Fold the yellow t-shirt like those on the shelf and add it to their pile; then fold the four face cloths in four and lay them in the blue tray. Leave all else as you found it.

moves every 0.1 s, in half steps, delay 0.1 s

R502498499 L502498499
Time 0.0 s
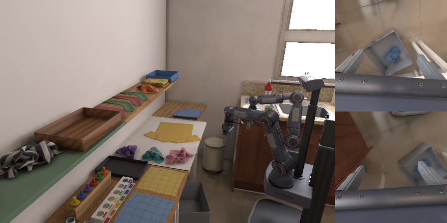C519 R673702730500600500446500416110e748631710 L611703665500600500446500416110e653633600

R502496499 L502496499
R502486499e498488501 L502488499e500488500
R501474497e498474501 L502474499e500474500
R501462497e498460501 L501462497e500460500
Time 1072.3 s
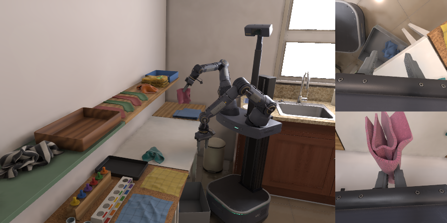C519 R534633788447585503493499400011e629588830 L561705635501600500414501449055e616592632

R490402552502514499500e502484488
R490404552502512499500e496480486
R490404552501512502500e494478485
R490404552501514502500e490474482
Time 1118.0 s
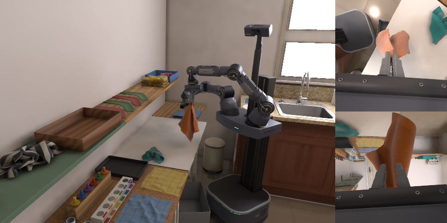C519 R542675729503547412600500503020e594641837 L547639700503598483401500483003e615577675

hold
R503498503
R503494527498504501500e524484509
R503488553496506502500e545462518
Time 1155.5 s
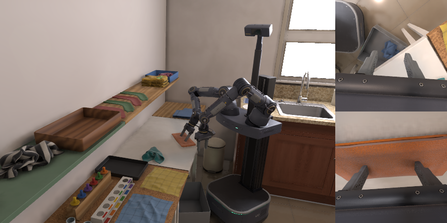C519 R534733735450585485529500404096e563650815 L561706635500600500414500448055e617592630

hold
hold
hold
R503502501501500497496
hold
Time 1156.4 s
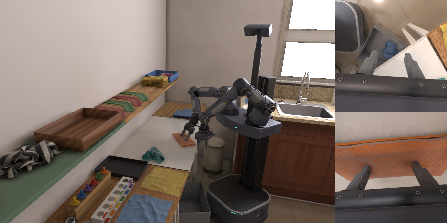C519 R534733735451586485529500404083e563650815 L561706635500600500414500448055e617592630

R503502501500500500500
hold
R501502502500500500496
hold
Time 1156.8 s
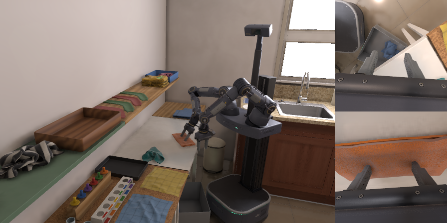C519 R534733735451586485529500404080e563650815 L561706635500600500414500448055e617592630

hold
R502502499
R502502499500500500495
hold
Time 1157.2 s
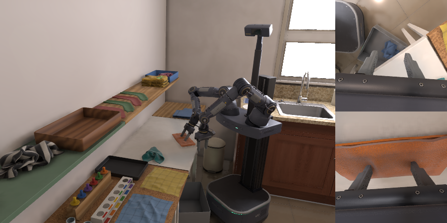C519 R534733735450585485529500404075e563650815 L561706635500600500414500448055e617592630

hold
hold
R501502502500500500496
hold
hold
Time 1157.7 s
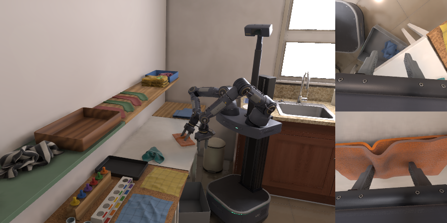C519 R534733735450585484529500404071e563650815 L561706635500600500414500448055e617592630

hold
R503502501502500499496
hold
hold
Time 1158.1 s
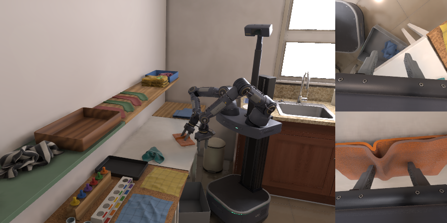C519 R534733735451586485530500404067e563650815 L561706635500600500414500448055e617592630

hold
R503502501500500500496
hold
hold
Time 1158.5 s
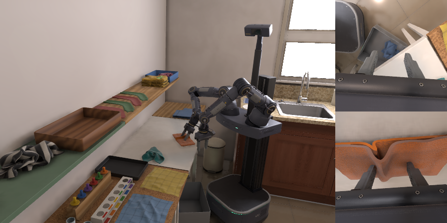C519 R534733735450585485530500404064e563650815 L561706635500600500414500448055e617592630

hold
R503502501500502500495
hold
hold
hold
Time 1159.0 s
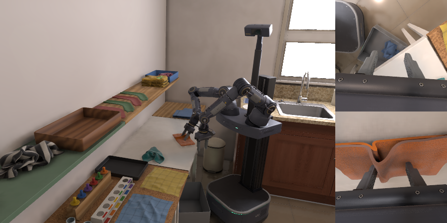C519 R534733735450585485529500404059e563650815 L561706635500600500414500448055e617592630

R501502502501500497496
hold
hold
hold
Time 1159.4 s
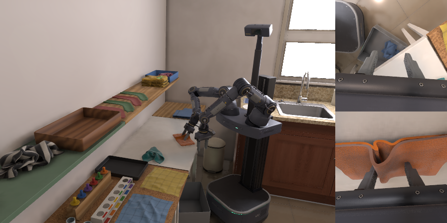C519 R534733735451586485529500404055e563650815 L561706635500600500414500448055e617592630

R503502501500500500496
hold
hold
hold
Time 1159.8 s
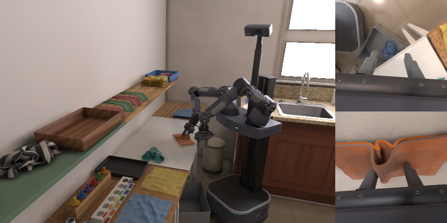C519 R534733735451586485529500404051e563650815 L561706635500600500414500448055e617592630

R502502499500500500496
hold
hold
hold
R503502501500500500496
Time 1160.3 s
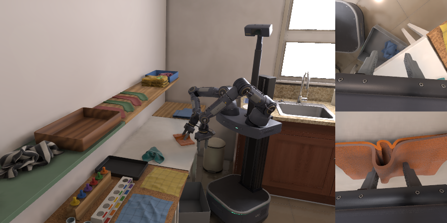C519 R534733735451586485529500404047e563650815 L561706635500600500414500448055e617592630

hold
hold
hold
R503502501502500499495
hold
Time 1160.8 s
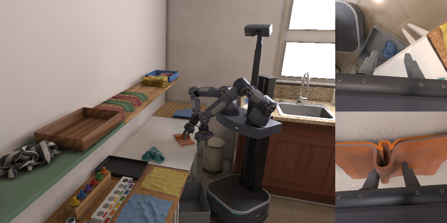C519 R534733735450585485529500404039e563650815 L561706635500600500414500448055e617592630

hold
hold
R503502501500500500496
hold
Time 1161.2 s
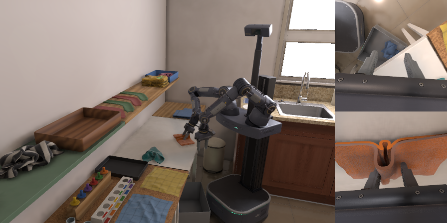C519 R534733735451586485529500404036e563650815 L561706635500600500414500448055e617592630

hold
hold
R501502502500500500495
hold
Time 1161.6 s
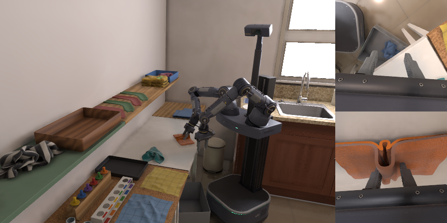C519 R534733735450585485530500404031e563650815 L561706635500600500414500448055e617592630

hold
hold
R503502501502502499496
hold
hold
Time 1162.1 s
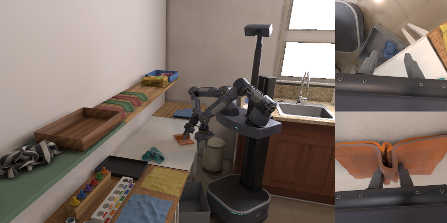C519 R534733735450586485529500404028e563650815 L561706635500600500414500448055e617592630

hold
R502502499500500500495
hold
hold
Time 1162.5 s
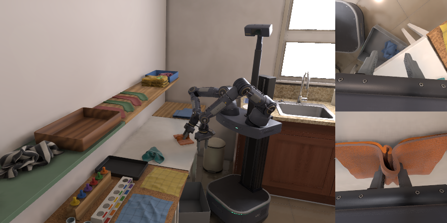C519 R534733735450585485529500404024e563650815 L561706635500600500414500448055e617592630

hold
R503502501499500498495
hold
hold
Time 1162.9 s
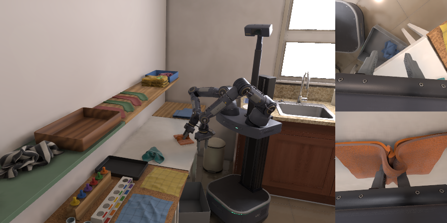C519 R534733735451586485529499404020e563650815 L561706635500600500414500448055e617592630

hold
R501502502502500499495
hold
hold
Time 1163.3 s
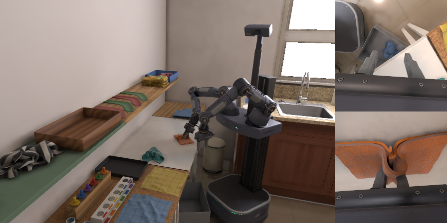C519 R534733735451586485529500404017e563650815 L561706635500600500414500448055e617592630

hold
R503502501500500500494
hold
hold
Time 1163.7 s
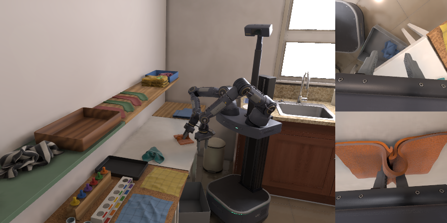C519 R534733735451586485529499404015e563650815 L561706635500600500414500448055e617592630

hold
R503502501500500500493
hold
R501502502502500499494
R501502502502500499494
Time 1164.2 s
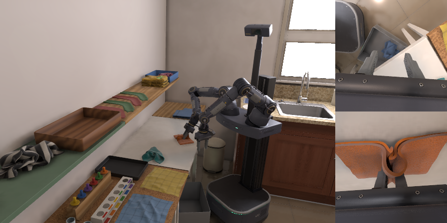C519 R534733735451586484529499404012e563650815 L561706635500600500414500448055e617592630

R503502501500500500494
hold
hold
hold
